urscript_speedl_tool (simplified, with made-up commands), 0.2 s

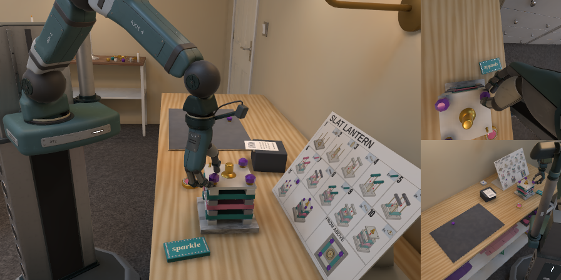R 23 384 690, 39 80 46, -52 60 -61, 22, tips 15 28 124, 21 65 126, 4 65 125. Base. Camera 545, 2 39 92, 100 -5 0

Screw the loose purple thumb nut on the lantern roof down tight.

speedl(in_tool([0.020, -0.007, 0.004, 0.00, -1.24, -1.63]), a=5)
rq_move(197)
set_thumb([0.000, 0.000, 0.000])
set_index([0.000, 0.000, 0.000])
set_middle([0.000, 0.000, 0.000])
set_base([0.000, 0.000, 0.00])
